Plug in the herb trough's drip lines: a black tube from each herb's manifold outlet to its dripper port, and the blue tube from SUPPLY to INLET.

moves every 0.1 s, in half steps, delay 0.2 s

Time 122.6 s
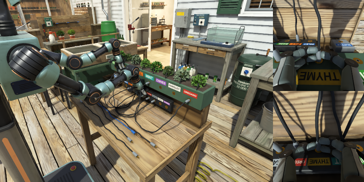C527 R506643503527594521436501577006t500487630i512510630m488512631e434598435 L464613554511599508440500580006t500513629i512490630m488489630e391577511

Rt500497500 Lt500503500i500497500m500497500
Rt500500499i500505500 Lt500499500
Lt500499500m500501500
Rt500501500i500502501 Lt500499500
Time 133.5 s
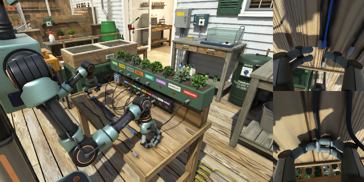C527 R515655399522596483576494564006t500487629i512509629m488510630e443616358 L413642523498598522422512438025t500521629i512479631m488480630e361619462

Rt500523482i500482489m500479486
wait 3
R496494499
R496480501
R492460506t500522483i500482489m500479487
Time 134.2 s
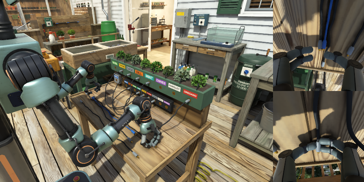C527 R515655399522596483576494564006t500487629i512510629m488511631e443616358 L413642523498598522422512438025t500521629i512479631m488480630e361619462

R486442511t500519486i500484491m500481489
R484446512t500518488i500486492m500483490 L498498499
R489468507
Rt500518487i500486492m500483490
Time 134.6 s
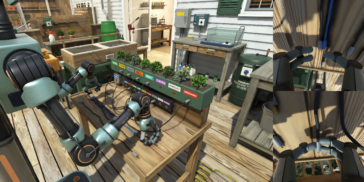C527 R514649399522596483576494564005t500487629i512509630m488511631e444616359 L413642523498598522422512438025t500521629i512479631m488480630e361619462

R499498498
R499498498500502500500
hold
hold
